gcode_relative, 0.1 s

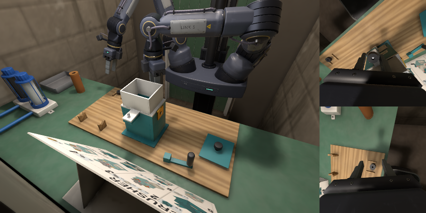R 358 -453 145, 26 -22 -94, -95 -23 -21, 54. L 452 -123 181, 1 0 -100, 64 77 1, 40. Camera 917 147 513, -68 -37 -63, -46 89 -2

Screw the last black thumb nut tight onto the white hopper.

T1 G91 G1 X1.3 Y3.0 Z-4.4 A0.4 B0.4 C0.0 S54.2
T2 G91 G1 X0.0 Y0.1 Z0.0
